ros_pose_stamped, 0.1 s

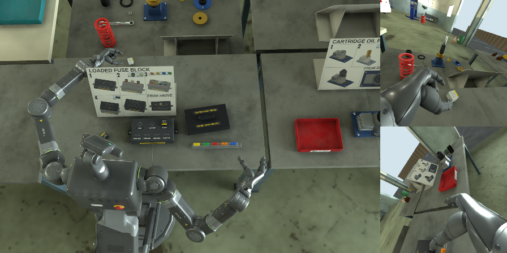R 175 -649 186, 95 20 -24, 12 -95 -30, 96, tips 15 -12 123, 21 106 124, 4 106 125, -13 107 122, -28 104 102. L 734 52 69, 13 -81 -58, -99 -16 1, 26, tips 15 -18 124, 15 -76 126, 6 -43 74, -10 -40 66, -22 -39 59. Base. Camera -257 -425 1783, 34 4 -94, 7 -100 -2
right_pose: {position: {x: 0.1753, y: -0.6491, z: 0.1861}, orientation: {x: -0.785, y: 0.042, z: -0.597, w: 0.158}}
right_gripper: {position: 0.0960}
right_thumb: {thumb_x: 0.0150, thumb_y: -0.0121, thumb_z: 0.1231}
right_index: {index_x: 0.0211, index_y: 0.1057, index_z: 0.1242}
right_middle: {middle_x: 0.0039, middle_y: 0.1063, middle_z: 0.1253}
right_ring: {ring_x: -0.0125, ring_y: 0.1067, ring_z: 0.1216}
right_little: {little_x: -0.0282, little_y: 0.1044, little_z: 0.1022}
left_pose: {position: {x: 0.7339, y: 0.0522, z: 0.0691}, orientation: {x: 0.678, y: -0.573, z: 0.350, w: 0.299}}
left_gripper: {position: 0.0264}
left_thumb: {thumb_x: 0.0154, thumb_y: -0.0181, thumb_z: 0.1245}
left_index: {index_x: 0.0152, index_y: -0.0758, index_z: 0.1257}
left_middle: {middle_x: 0.0065, middle_y: -0.0434, middle_z: 0.0743}
left_ring: {ring_x: -0.0096, ring_y: -0.0402, ring_z: 0.0658}
left_little: {little_x: -0.0216, little_y: -0.0385, little_z: 0.0590}
base: {forward: 0.0000, left: 0.0000, turn_left: 0.000}

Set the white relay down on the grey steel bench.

right_pose: {position: {x: 0.1754, y: -0.6490, z: 0.1865}, orientation: {x: -0.785, y: 0.042, z: -0.597, w: 0.158}}
right_ring: {ring_x: -0.0126, ring_y: 0.1067, ring_z: 0.1216}
left_pose: {position: {x: 0.7401, y: 0.0398, z: 0.0679}, orientation: {x: 0.684, y: -0.566, z: 0.354, w: 0.295}}
left_gripper: {position: 0.0263}
left_thumb: {thumb_x: 0.0154, thumb_y: -0.0176, thumb_z: 0.1245}
left_index: {index_x: 0.0152, index_y: -0.0761, index_z: 0.1257}
left_middle: {middle_x: 0.0062, middle_y: -0.0437, middle_z: 0.0735}
left_little: {little_x: -0.0214, little_y: -0.0385, little_z: 0.0591}
base: {forward: 0.0000, left: 0.0001, turn_left: 0.000}
